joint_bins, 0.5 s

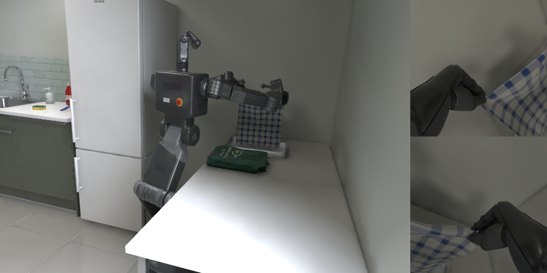R joints 71 54 -58 82 55 -51 24, 655 -350 1140, 35 3 -94, 93 8 35, 0, tips 17 35 126, 23 50 126, 3 50 127, -13 47 121, -28 49 110. L joints 78 2 -68 87 20 -91 67, 568 -86 1163, 35 -1 -94, -94 3 -35, 0, tips 16 -39 126, 20 -51 126, 4 -47 126, -13 -47 122, -28 -49 110. Torso joints 392. Base. Camera -1357 -1165 1450, 78 57 -26, 60 -80 4

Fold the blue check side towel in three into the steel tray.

112 147 129 148 136 132 129 1 128 128 128 128 128 128 128 128 128 128 128 128 128 128 128 115 124 123 143 124 113 139 0 128 128 128 128 128 128 128 128 128 128 128 128 128 128 128 128 128 128 128
